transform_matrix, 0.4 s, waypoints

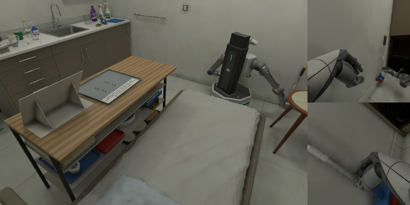R 656 -483 222, 58 82 2, 82 -58 1, 15, tips 16 33 134, 26 64 135, 8 64 134, -11 46 60. L 319 -4 386, 30 -75 -59, -88 1 -47, 12, tips 16 -37 134, 25 -65 135, 7 -65 135, -11 -43 71. Base. Camera -2068 -1463 1630, 39 72 -58, 88 -47 0
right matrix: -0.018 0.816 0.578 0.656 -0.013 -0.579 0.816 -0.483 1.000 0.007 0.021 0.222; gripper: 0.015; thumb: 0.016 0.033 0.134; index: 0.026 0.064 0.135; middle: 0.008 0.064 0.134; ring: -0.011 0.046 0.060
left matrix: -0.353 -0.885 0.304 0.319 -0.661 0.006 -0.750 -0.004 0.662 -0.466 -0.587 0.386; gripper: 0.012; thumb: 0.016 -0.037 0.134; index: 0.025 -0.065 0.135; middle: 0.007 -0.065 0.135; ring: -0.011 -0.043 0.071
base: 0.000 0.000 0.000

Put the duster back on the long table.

right matrix: -0.016 0.815 0.580 0.656 -0.012 -0.580 0.815 -0.483 1.000 0.006 0.019 0.220; gripper: 0.000; thumb: 0.015 0.064 0.122; index: 0.023 0.053 0.131; middle: 0.006 0.051 0.128; ring: -0.011 0.045 0.061
left matrix: -0.348 -0.887 0.303 0.319 -0.660 0.003 -0.751 -0.004 0.666 -0.461 -0.586 0.386; thumb: 0.016 -0.037 0.133; index: 0.026 -0.064 0.135; middle: 0.006 -0.064 0.135
base: 0.051 -0.087 0.000
